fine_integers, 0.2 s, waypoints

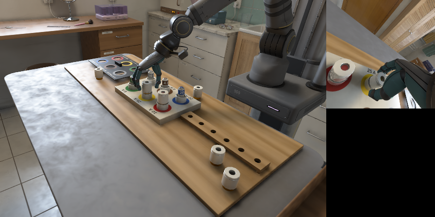R 538 -157 77, -2 1 -100, 89 -45 -2, 45, tips 13 10 104, 20 69 106, 6 68 105. Base. Camera 938 408 408, -55 -66 -52, -78 62 4
53824,-15714,7666,-26564,-16396,169,4533,1277,1045,10417,2001,6859,10570,580,6815,10530,0,0,0

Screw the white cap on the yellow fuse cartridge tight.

53932,-15861,8152,-21220,-23105,5,4615,1334,991,10416,1996,6853,10572,577,6867,10521,5,54,-1
